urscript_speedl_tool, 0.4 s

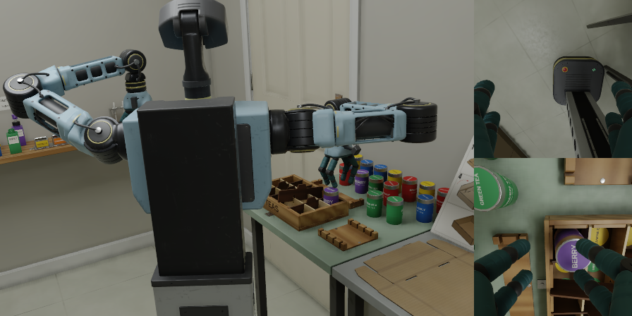R 281 537 1347, 0 100 -4, -89 -2 -46, 44, tips 19 -30 131, 19 30 131, -19 30 131, -19 -30 131. L -311 356 1363, 0 100 0, 100 0 -5, 112, tips 19 66 131, 19 -66 131, -19 -66 131, -19 66 131. Base. Camera 649, -2 31 95, 100 7 0

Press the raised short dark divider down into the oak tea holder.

speedl(in_tool([0.056, -0.214, 0.000, 0.01, -0.04, 0.00]), a=5) # right
rq_move(153) # right
set_thumb([0.000, 0.000, 0.000]) # right
set_index([0.000, 0.000, 0.000]) # right
set_middle([0.000, 0.000, 0.000]) # right
set_ring([0.000, 0.000, 0.000]) # right
speedl(in_tool([0.000, 0.001, 0.000, 0.00, 0.00, 0.00]), a=5) # left
rq_move(0) # left
set_thumb([0.000, 0.000, 0.000]) # left
set_index([0.000, 0.000, 0.000]) # left
set_middle([0.000, 0.000, 0.000]) # left
set_ring([0.000, 0.000, 0.000]) # left
set_base([0.000, 0.000, 0.000])
